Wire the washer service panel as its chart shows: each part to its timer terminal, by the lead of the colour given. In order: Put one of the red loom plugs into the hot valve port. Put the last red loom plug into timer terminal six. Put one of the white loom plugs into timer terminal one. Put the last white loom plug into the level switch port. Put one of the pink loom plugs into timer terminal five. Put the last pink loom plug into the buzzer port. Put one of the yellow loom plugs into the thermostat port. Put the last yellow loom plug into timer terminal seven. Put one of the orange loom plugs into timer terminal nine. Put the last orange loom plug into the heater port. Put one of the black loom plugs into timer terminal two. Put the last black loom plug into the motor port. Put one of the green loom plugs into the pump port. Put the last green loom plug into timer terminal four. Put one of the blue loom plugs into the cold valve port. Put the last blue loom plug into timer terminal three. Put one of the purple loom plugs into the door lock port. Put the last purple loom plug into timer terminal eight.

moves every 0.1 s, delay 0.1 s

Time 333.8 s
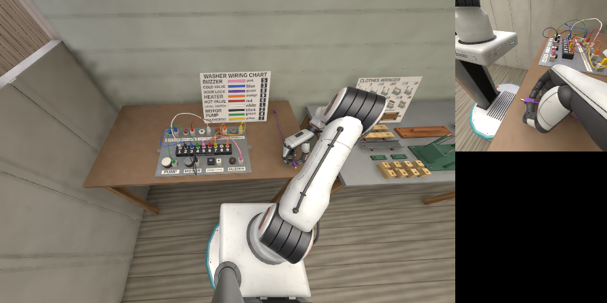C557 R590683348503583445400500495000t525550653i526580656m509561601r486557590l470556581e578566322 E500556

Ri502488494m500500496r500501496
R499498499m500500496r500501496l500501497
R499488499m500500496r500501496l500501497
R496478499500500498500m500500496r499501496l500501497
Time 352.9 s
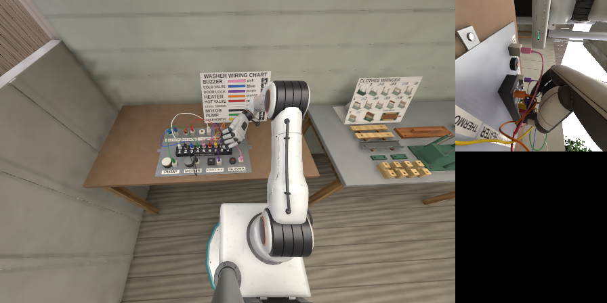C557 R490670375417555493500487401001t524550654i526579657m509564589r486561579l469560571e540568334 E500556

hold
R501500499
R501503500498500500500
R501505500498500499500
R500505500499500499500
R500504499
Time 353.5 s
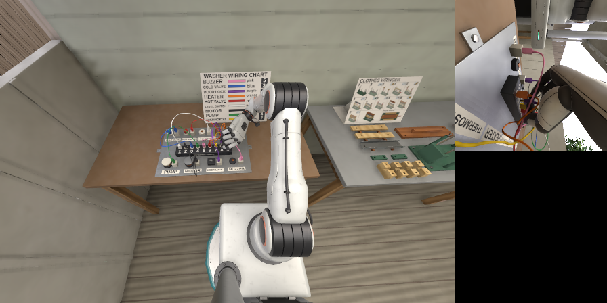C557 R491672375417555492500485401000t524550654i526579657m509564589r486561579l469559571e540569335 E500556

R500505499
R500505499
hold
R501501499t503516493i503483491
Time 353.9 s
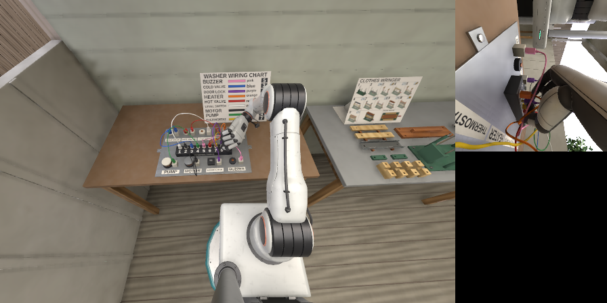C557 R490674376417555492499484401000t524550654i526579657m509564589r486561579l469559571e540571336 E500556

Rt503519491i504481488
Rt504522489i505478486
Rt504524488i505476485
R500502499t505528485i506473482
R500506500
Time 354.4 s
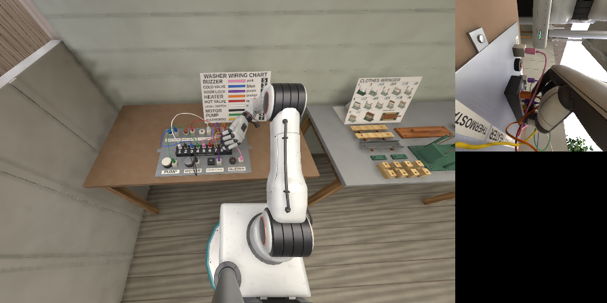C557 R491674376417556492499484401000t523550654i526579658m509564589r486561579l469559571e540571336 E500556

R499509501i506472481
R499510501
R499511500
R499510500
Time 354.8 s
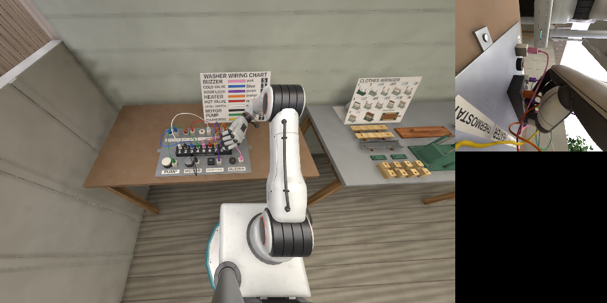C557 R490675376417556492499484401000t523551654i526580658m509564588r486561579l469559571e540573338 E500556

R499508501
R499507501
hold
hold
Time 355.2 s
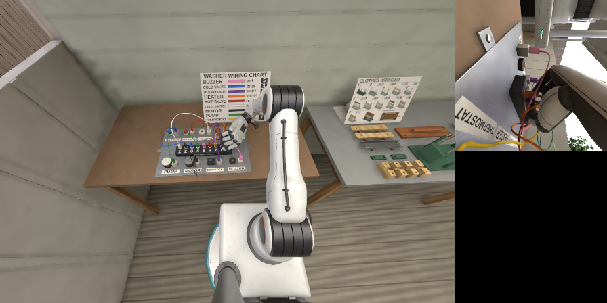C557 R490677377418556492499484401000t522552654i526581658m509564588r486561579l469559571e540573338 E500556

R500503500
R501499499
R501498500
R501498500
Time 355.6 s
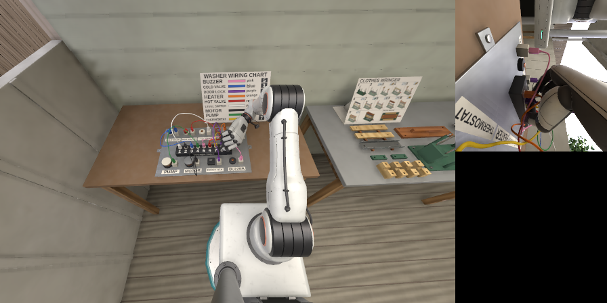C557 R491676376418556492499484401000t522552654i526580658m509564588r486561579l469559571e540573337 E500556

hold
hold
Rt505523487i505474482m500500502r500499502l500500502
Rt503509495i502490491m500499508r500498506l502497503
R501499500t502492500i499509497m500496512r500497511l502496507
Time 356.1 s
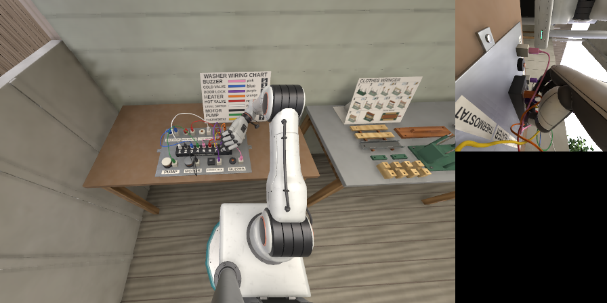C557 R491676376417556492499484401000t523552654i526580658m509564588r486561580l469559573e540573337 E500556

Rt501485502i498516498m500497512r500498507l501497510
Rt500482503i498516500m500501509l500499508
Rt499491501i498509501m500503511r500500503
Rt500498499i500502500m500504511l500500502
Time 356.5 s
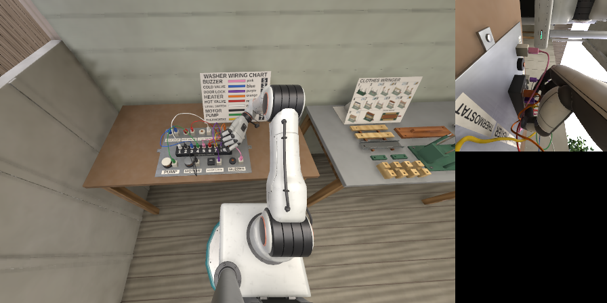C557 R491676377417556492500484401018t524538656i524595656m509560600r486558589l470555582e540573337 E500556

Ri500499500r500500503
Rr500500502
Rm499501502r500499502
hold
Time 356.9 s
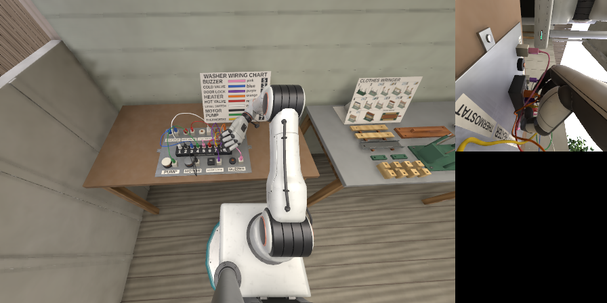C557 R491676376417556491500484401022t524536655i524597656m509563609r486558592l469555584e540573337 E500556

Rm499501501
Rm500501500
R504497498
R510490499m500500499
R518480500500500501500m500500499
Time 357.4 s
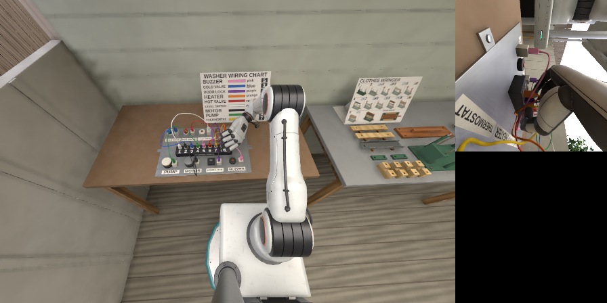C557 R491675376417556491500484401023t524536655i524597656m508563609r486557593l469555584e541572337 E500556

R524472501m500499498
R528464502t500501500m500499498
R531458502501501500500
R531454503504504499500
